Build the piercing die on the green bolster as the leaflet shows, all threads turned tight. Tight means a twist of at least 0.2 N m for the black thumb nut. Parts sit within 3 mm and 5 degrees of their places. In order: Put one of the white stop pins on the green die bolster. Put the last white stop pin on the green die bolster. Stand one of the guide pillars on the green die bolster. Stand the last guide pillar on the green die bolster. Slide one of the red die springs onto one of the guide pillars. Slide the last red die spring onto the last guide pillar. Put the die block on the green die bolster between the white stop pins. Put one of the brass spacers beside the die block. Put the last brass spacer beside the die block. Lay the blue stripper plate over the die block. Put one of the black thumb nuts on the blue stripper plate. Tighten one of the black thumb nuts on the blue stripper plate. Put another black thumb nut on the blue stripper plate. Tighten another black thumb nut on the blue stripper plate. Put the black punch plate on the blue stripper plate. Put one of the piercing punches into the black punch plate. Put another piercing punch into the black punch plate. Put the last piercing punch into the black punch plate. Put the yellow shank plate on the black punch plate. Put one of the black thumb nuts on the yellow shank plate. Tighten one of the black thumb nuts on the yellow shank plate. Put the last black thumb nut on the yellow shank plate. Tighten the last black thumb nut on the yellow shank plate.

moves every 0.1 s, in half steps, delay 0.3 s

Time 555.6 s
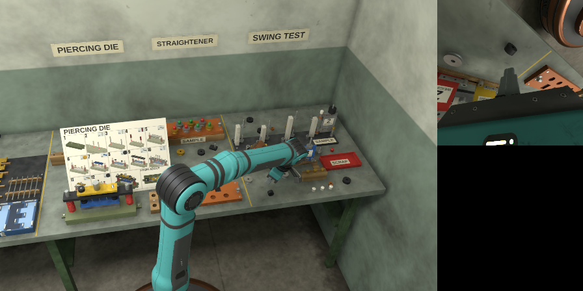C541 R564808545471594516451500413000

R504514504491468464500
R503510503493476473500
hold
hold
hold
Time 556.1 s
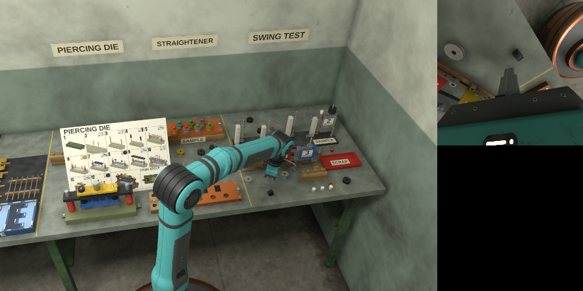C541 R564812547493600502473500404000

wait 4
R497496497
hold
hold
R499512496
R502524493
R503526492
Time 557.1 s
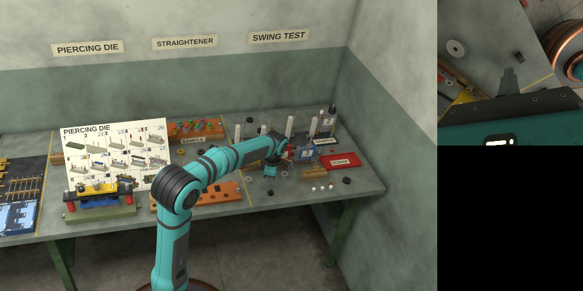C541 R565812547500600500479500402000

R502520490
R500510489
R499504487
R500496486
R499492484
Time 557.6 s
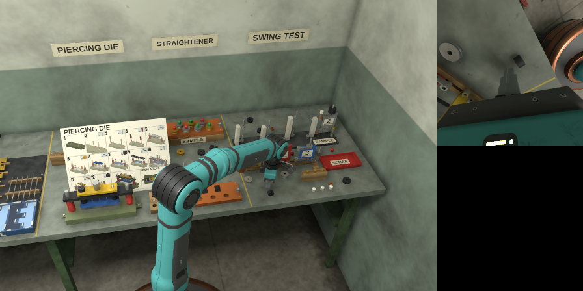C541 R565817546500600500479500402000

R500490483
R500490483
R500490483
R500488483500498500520
R502482484500486500500
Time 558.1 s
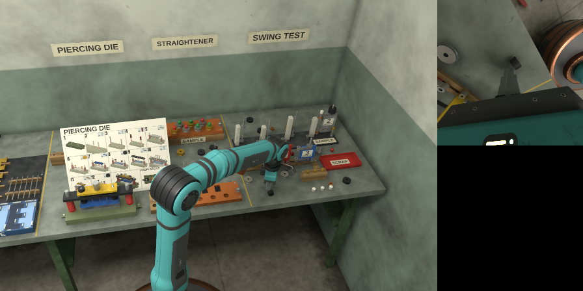C541 R565816543500600500479500402000

R502476484500470500534
R503470480500458500500
R506468475500454500500
R511474468500452500500
R512484466499456499500
